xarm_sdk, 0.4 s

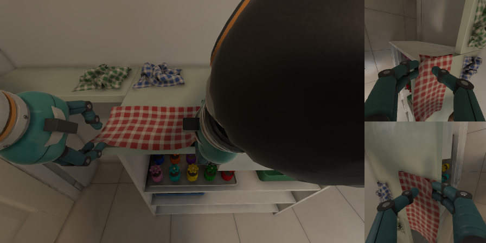R 376 -46 831, 59 1 -81, -81 0 -59, 25, tips 0 -22 146, 12 20 147, -12 21 147. L 372 181 830, 57 0 -82, 82 0 57, 25, tips 0 22 145, 12 -20 147, -12 -21 147. Base. Head 0 44. Camera 190 0 1046, 72 0 -69, 0 -100 0
right.set_servo_cartesian([375.5, -45.6, 831.2, -144.0, 0.4, -89.9])
right.set_gripper_position(168)
right.move_thumb(0.0, -21.6, 145.6)
right.move_index(11.5, 20.5, 146.6)
right.move_middle(-11.5, 20.5, 146.6)
left.set_servo_cartesian([372.3, 180.6, 829.9, 145.2, -0.1, 89.9])
left.set_gripper_position(168)
left.move_thumb(0.0, 21.6, 145.3)
left.move_index(11.5, -20.3, 146.6)
left.move_middle(-11.5, -20.5, 146.7)
base.move(0.0, 0.0, 0.0)
head.move(0.0, 44.0)

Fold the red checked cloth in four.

right.set_servo_cartesian([361.8, -45.3, 832.6, -145.9, 0.4, -89.8])
right.set_gripper_position(196)
right.move_thumb(0.0, -23.7, 145.6)
right.move_index(11.5, 22.1, 146.6)
right.move_middle(-11.5, 22.1, 146.6)
left.set_servo_cartesian([358.5, 180.2, 831.4, 147.1, 0.0, 89.8])
left.set_gripper_position(194)
left.move_thumb(0.0, 22.8, 145.3)
left.move_index(11.5, -22.4, 146.6)
left.move_middle(-11.5, -22.1, 146.7)
